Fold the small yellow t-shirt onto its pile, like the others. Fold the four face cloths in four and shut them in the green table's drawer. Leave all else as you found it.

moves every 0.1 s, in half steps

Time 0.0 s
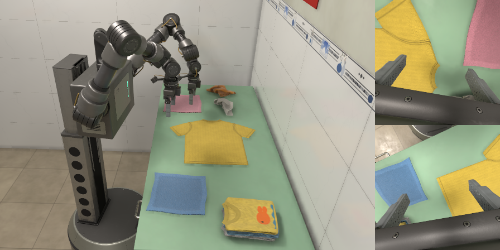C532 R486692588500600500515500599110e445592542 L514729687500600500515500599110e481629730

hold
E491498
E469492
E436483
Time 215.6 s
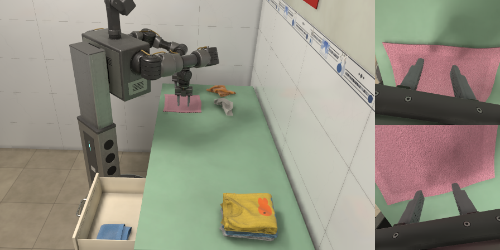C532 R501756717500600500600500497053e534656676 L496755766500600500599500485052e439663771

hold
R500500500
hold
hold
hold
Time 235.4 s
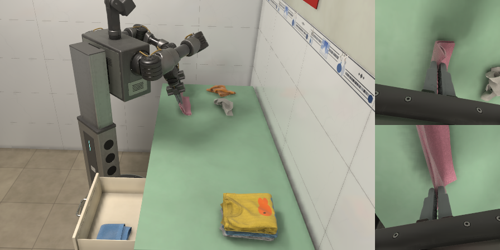C532 R496748708531595500595469502005e517643692 L495748755531595500595469502004e424660785

R453538493500500494500 L455536494500500494500
R456534493500500494500 L456536496500500494500
R462530496 L462532499
R469526497 L469528500
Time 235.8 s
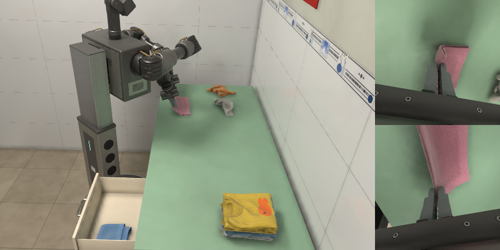C532 R487755707534594500594466502005e508650698 L487754754534594500594466502004e417665788

R476524499 L476524499
R477522497 L477522497
R477522497 L479522499
R477520500 L477520500
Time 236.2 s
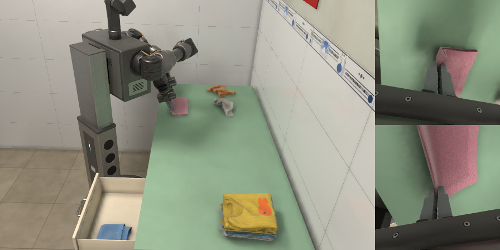C532 R483759707534594500594466502005e504655701 L482759754534594500594466502004e414669789

R483514500 L483514500
hold
L500500500
hold
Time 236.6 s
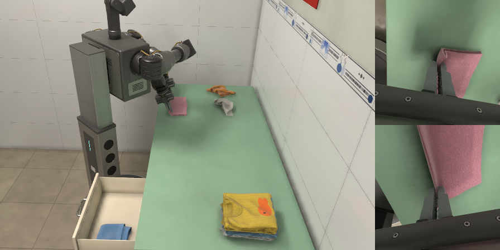C532 R481761707534594500594466502005e502657701 L480761754534594500594466502004e413670790

hold
R493500499500500508511 L494500500500500506512
R487500499499500516527 L487500501500500514528
R484500499500502520500 L483500500500500520500
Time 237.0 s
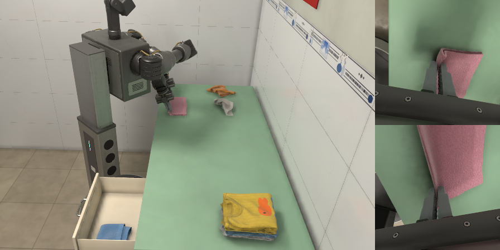C532 R480761707530595500595470502005e505657700 L479761754530595499595470501011e414669789

R483500500501500521500 L483500500501500521500e531478486
R480498500500500520500 L480498497500500520500
R477496500501500518500 L477494500501500518500
R477496500500500517500 L477494500500500517500
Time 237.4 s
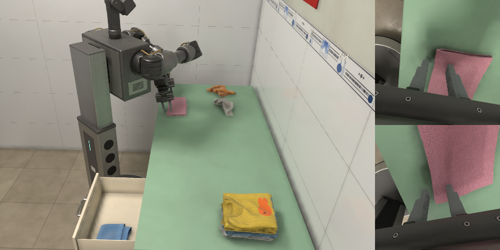C532 R476761707518598500598482502032e511656696 L476760754518598500598482501032e419666787

R482492501500502517504 L479490504500500517500
R492474506500510517500 L484474518500500517500
R504456510501518516505 L490452533501500516500
R513444513501522516500 L493438544501500516500
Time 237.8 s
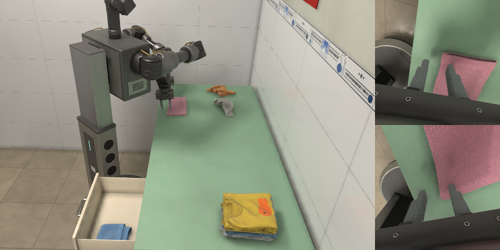C532 R474756708507600500600493496041e517654692 L472756757507600500600493501032e421661787

R514446514501524516503 L492438545500502514500
R511462517501532510500 L490454541499504510500
R511482520501538504504 L490474535500504506500
R510496521500542500500e500494500 L489486531500506503500
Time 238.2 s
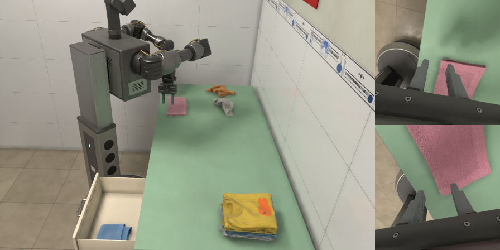C532 R477749710500600500597500477048e524649687 L471747765500600500600500500032e420654788

R510498521500542500504 L487488530500506500500
R511498520500542500500 L487488530500506500500
R513498518500542500504 L489488528500506500500
R514500520500542500500 L490488530500506500500
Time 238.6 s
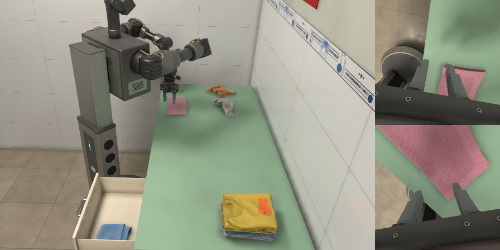C532 R479748715500600500587500451056e524649687 L468745771500600500600500496032e417651790

R511500520500542500504 L489488528500506500500
R511500520500542500500 L487488530500506500500
R511498520500542500503 L487488530500506500500
R513498521500542500500 L489488528500508500500
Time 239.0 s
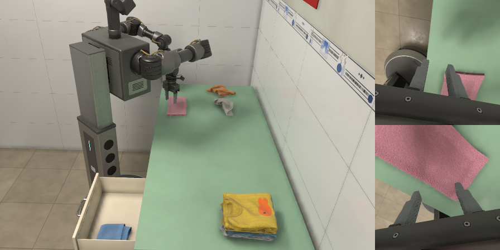C532 R481748718500600500570500429063e524650687 L466742776500600500600500492032e413649792

R513498521500542500504 L489488528500508500500
R511498520500542500500 L489488528500506500500
R511498520500542500504 L487488530500506500500
R511498520500542500500 L489488528500506500500
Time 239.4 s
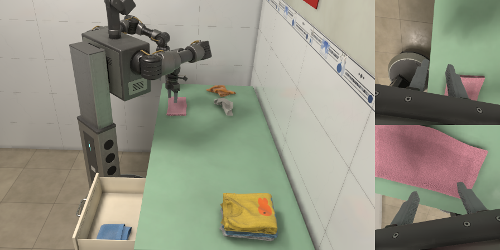C532 R483748722500600500547500412071e524652687 L464740782500600500599500487032e410648794

R511498520500542500504 L487488530500506500500
R511498520500542500500 L489488528500506500500e487482504
R511498520501540499500e496500504 L490488527500506500500
R507498513501526499500 L493492518
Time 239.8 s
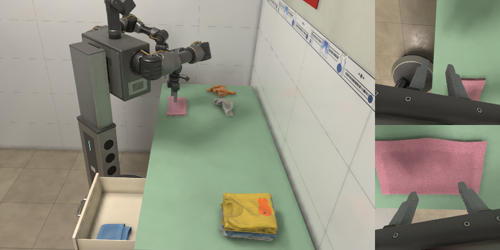C532 R486748726500600500522500402075e524653687 L462738787500600500599500483032e407645795

R504498504500512500500
R500500500
hold
hold
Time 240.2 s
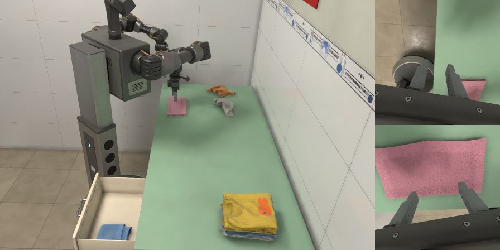C532 R486748727500600500516500401075e524653687 L462737788500600500598500482032e406644795

hold
hold
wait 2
R507514504500506500500
R513528510500512500500
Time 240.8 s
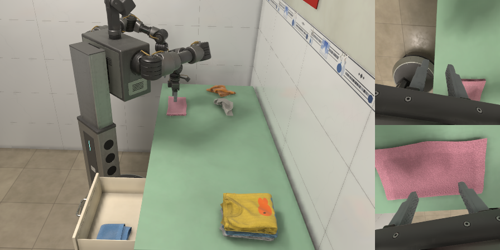C532 R487749727500600500514500401075e524653687 L462737788500600500598500482032e406644795

R516538513500516500500
R514538514500516500500 L501500499
R514538514501516499500
R516536513501514499500
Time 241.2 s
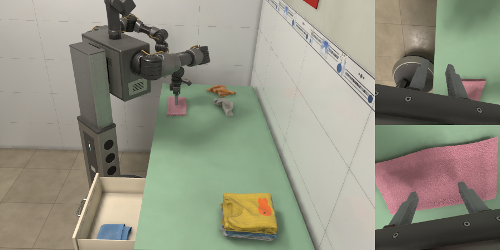C532 R490756730500600500504500400075e523659687 L462738788500600500598500482032e406644795

R511532508
R504524504500504500500
R499520501
R500518500
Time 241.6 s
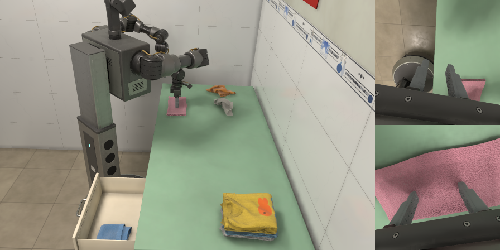C532 R491761731500600500501500400075e522663688 L462738788500600500598500482032e406644795

R500518500
R500518500
hold
hold
